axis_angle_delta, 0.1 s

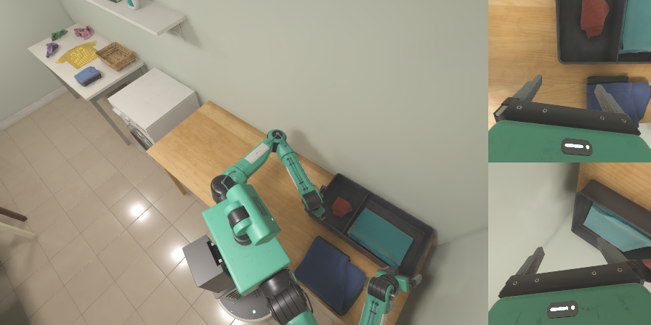R 586 -410 256, 83 -9 -55, -38 62 -68, 108. L 451 19 221, 24 1 -97, 17 -99 3, 108. Base. Camera 6 -233 1415, 20 50 -84, 87 -48 -8

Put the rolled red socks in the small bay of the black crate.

done
